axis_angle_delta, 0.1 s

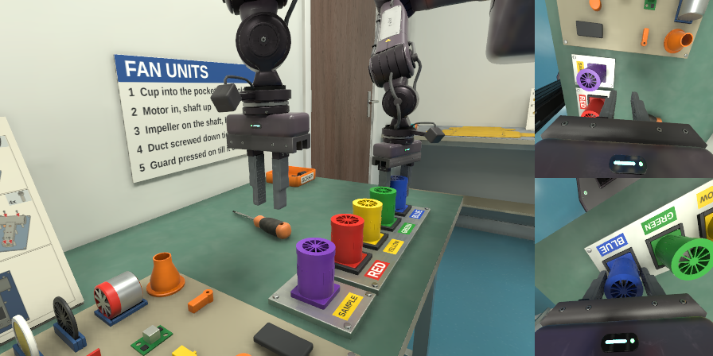R 286 -94 49, 0 0 -100, 38 93 0, 60. L 370 281 136, 0 0 -100, 100 0 0, 26. Base. Camera 115 636 281, 57 -78 -25, -81 -58 -4

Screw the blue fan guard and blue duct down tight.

right position: 0.0 0.1 0.1; rotation: 0.00 0.01 1.00 5.4; gripper: 4.5
left position: 0.0 0.0 0.0
base: 0.0 0.0 0.0
